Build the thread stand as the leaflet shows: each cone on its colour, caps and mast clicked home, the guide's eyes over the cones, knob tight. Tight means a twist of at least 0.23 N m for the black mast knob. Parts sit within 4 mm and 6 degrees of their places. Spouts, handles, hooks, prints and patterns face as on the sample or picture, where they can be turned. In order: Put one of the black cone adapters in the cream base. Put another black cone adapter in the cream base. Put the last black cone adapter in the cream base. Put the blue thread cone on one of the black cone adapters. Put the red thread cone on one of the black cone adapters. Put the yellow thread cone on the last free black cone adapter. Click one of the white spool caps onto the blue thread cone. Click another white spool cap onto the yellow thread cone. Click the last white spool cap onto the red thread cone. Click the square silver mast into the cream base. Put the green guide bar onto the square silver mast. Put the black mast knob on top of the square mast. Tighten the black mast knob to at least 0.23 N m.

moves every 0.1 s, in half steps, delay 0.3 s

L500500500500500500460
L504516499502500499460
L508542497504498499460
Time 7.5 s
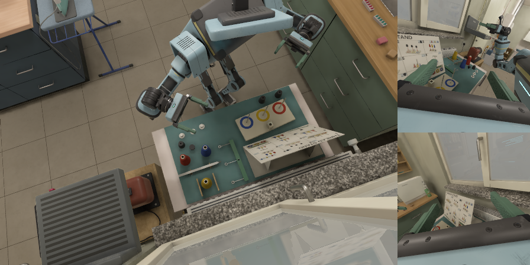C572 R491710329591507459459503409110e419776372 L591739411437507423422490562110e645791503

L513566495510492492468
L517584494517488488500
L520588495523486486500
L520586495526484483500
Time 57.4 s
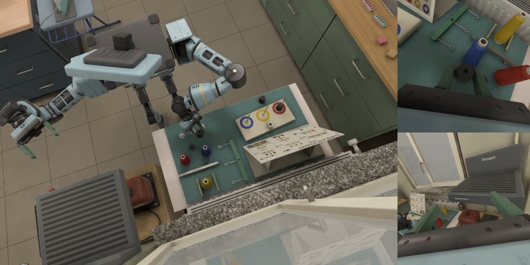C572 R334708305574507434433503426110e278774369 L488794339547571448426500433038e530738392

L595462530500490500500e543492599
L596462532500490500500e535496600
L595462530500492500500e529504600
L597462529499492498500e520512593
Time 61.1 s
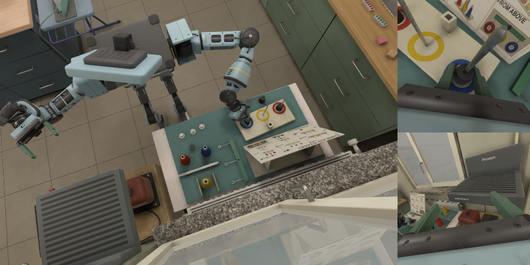C572 R334708305574507433433503426110e278774369 L553812360556571458440500420038e550747450

hold
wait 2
L490480508
L481458517
L478442529500502500500
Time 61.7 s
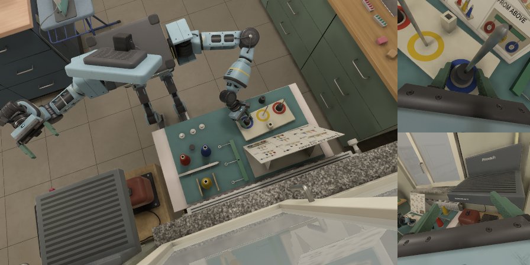C572 R334708305574507433433503426110e278774369 L553812360556571458440500420052e550747450

L489440540500504500510
L515462556500506500500
L542486570500506500500
L554498576499506498500
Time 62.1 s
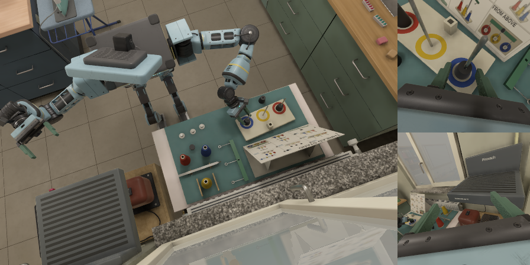C572 R334708305574507433433503426110e278774369 L550805363556571457439500421052e550746455

L555500578499506498500e454518611
L557500578500504500500e451518602
L556504576500504500500e448514588
L557510571500504500500e451506577
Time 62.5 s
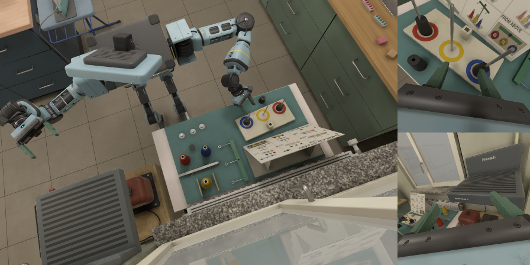C572 R334708305574507434433503426110e278774369 L557800377554571455436500423062e545748476

L553514562500504500500e459502557
L541522539e478502527
L527526516
L514520504
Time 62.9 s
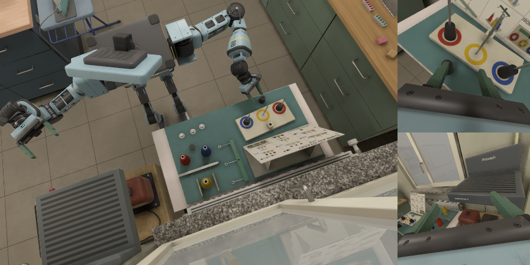C572 R334708305574507433433503426110e278774369 L569800394552571453433500426062e534751496

L504508501
hold
hold
L504516494500502500494
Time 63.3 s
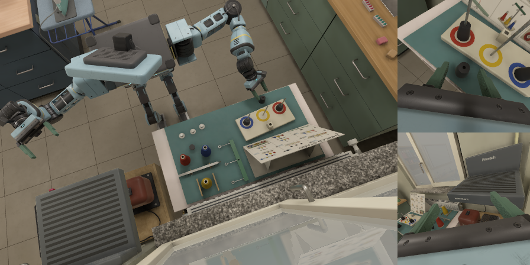C572 R334708305574507433433503426110e278774369 L575805399552571452432500426062e531751499

L509532488
L511542488
L510542486
L511536488
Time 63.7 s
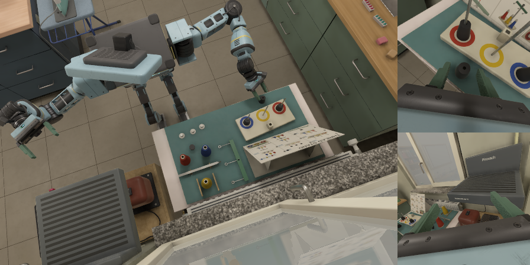C572 R334708305574507433433503426110e278774369 L576807399551571452432500427056e532751499

L507528491
L504516494
hold
hold
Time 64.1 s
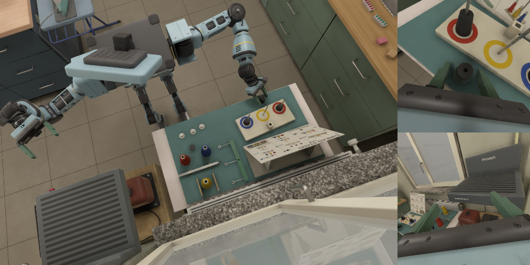C572 R334708305574507433433503426110e278774369 L578816396552571452432500427056e535751494

L500498500500500500460
L500500500500500500460
L501500502500500500460
L501500502500500500462
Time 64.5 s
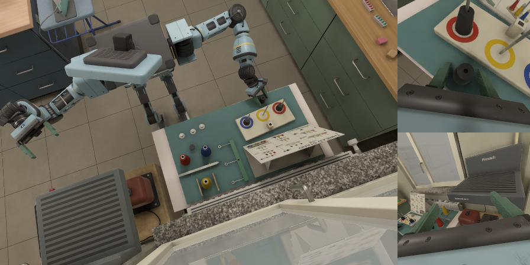C572 R334708305574507433433503426110e278774369 L579817395552571452432500427056e536751493

L500500500
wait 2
L499474498
L499444498e490502514
L498420494
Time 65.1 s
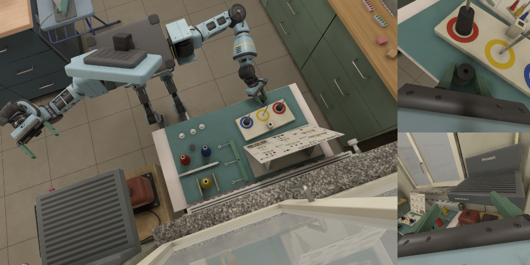C572 R334708305574507433433503426110e278774369 L579817396552571452432500427037e536751493

L500406487499502498500
L500400481499504498500
L499400479500504500500e507500489
L497400473500504500500
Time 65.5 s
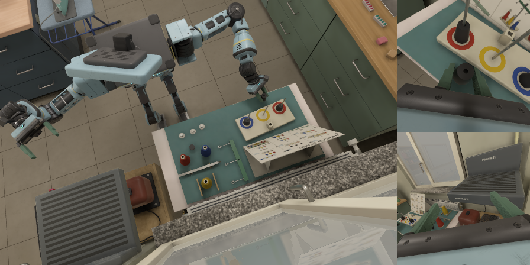C572 R334708305574507433433503426110e278774369 L578806395551571452432500427037e535751495

L499402468500504500500
L499412454500504500500
L498424439
L495458425500502500500
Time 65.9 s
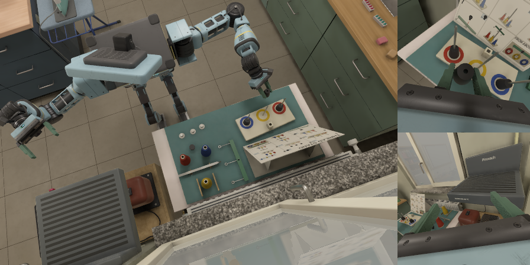C572 R334708305574507433433503426110e278774369 L578784390550571450430500429037e536750493

L496496421500504500500
L497526442
L499538473
L500526494
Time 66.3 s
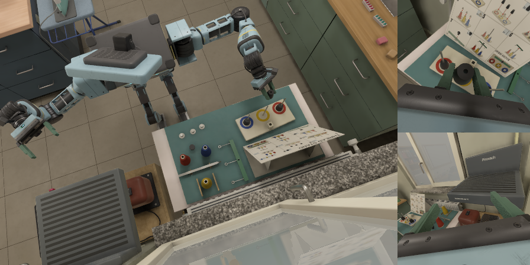C572 R334708305574507433433503426110e278774369 L577769376548571449428500431037e545745477

L500510500
hold
hold
L500504500
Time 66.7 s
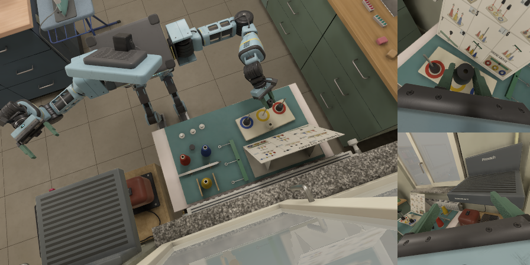C572 R334708305574507433433503426110e278774369 L577775370548571448427500432037e545745474

L500512500503500501500
L500522500
L500530500
L501534502
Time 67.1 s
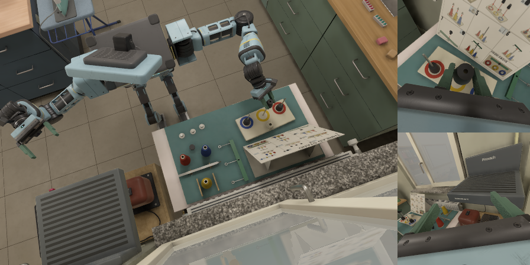C572 R334708305574507433433503426110e278774369 L577776370548571449427500432037e546745474

L501536502
L500538500
L498540501
L498544501
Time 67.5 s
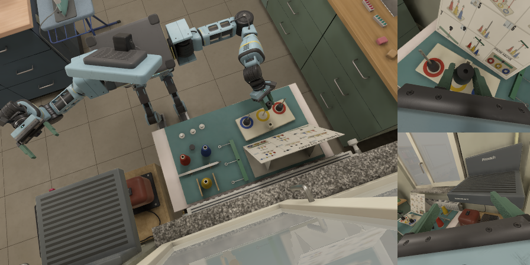C572 R334708305574507433433503426110e278774369 L577781370548572449427500432037e545745474

L500552500
L499566498
L500578500
L500574500
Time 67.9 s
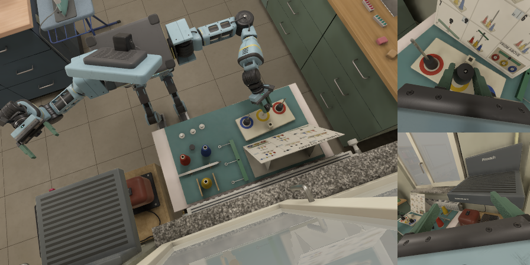C572 R334708305574507433433503426110e278774369 L577792370548572449427500432037e546746474

L498560501
L498542501
L500530500
L500514500
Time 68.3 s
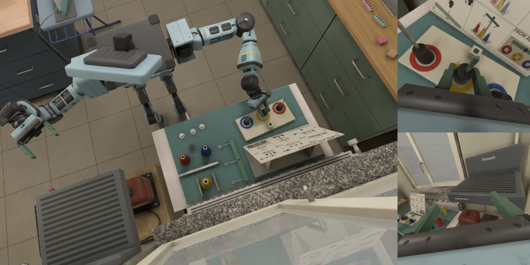C572 R334708305574507433433503426110e278774369 L577807370548572449427501432037e546747471

hold
hold
L500504500500500500515
hold
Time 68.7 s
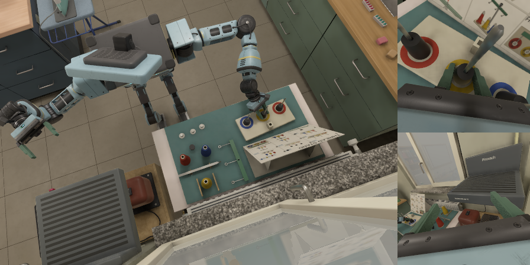C572 R334708305574507433433503426110e278774369 L577812370548571449427500432037e547747470

L500500500
hold
hold
hold
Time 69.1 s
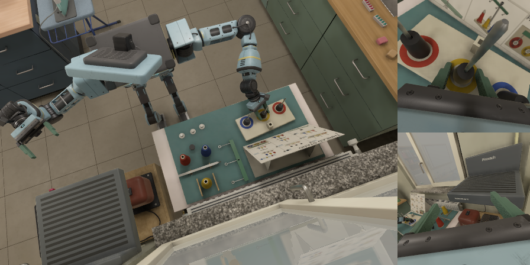C572 R334708305574507433433503426110e278774369 L577813370548571449427500432052e547747470

L493474509500502500500
L484448516500504500500
L487422511498508501500
L497406497498514501524
L511402477500516500500
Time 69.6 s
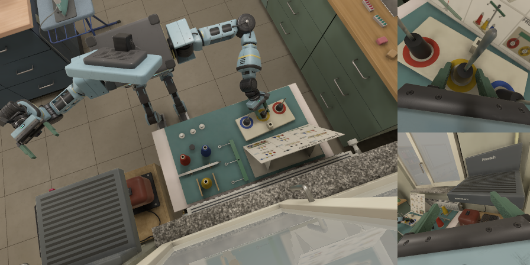C572 R335708305574507433433503426110e278774369 L576809371548571448426500432052e546747472

L515408459500518500500
L486424443497520499500
L451442439497522499500
L422464441497522499500
